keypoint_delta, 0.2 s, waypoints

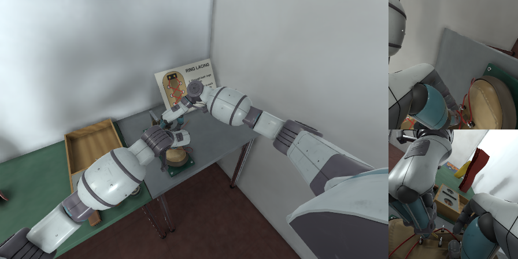R -127 594 561, -24 97 -10, -86 -26 -44, 5, tips 24 40 133, 26 76 135, 9 54 93. L -96 602 507, -36 77 53, -87 -8 -48, 0, tips 21 -46 154, 25 -65 155, 9 -55 79. Base. Head -23 45. Camera 1536, 0 71 70, 100 0 0

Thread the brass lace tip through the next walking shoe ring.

R507506496494500505487496501t500500500i501499500m500500500 L507514504483479514482478516t501490497i502511496m500500500 B500500500 E501500
